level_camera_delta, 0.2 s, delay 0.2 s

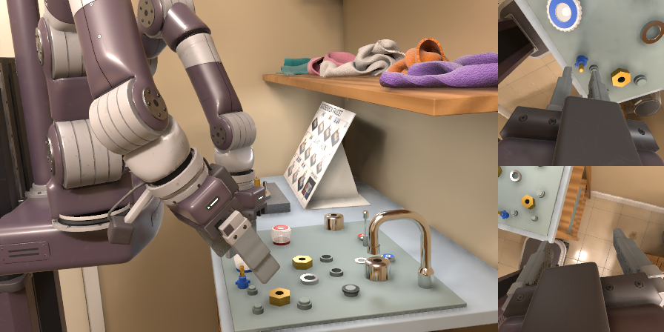R -21 237 578, 47 83 29, 53 -1 -85, 94. L -35 344 857, 0 100 0, 86 0 -50, 28. Base. Camera 423, -1 21 98, 100 6 0

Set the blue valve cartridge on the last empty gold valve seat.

R500500499500500500500 L501531499 B500500500
